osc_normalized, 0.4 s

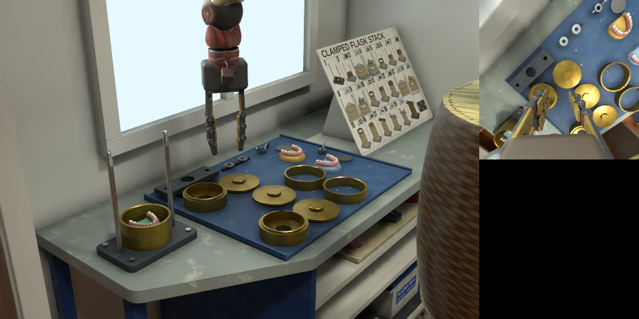R 663 55 131, 0 0 -100, -57 -82 0, 44. Base. Camera -200 819 568, 68 -63 -38, -69 -73 -3

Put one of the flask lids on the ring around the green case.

[0.044, -0.222, -0.316, -0.001, -0.004, 0.020, 0.33, 0.000, 0.000, 0.000]
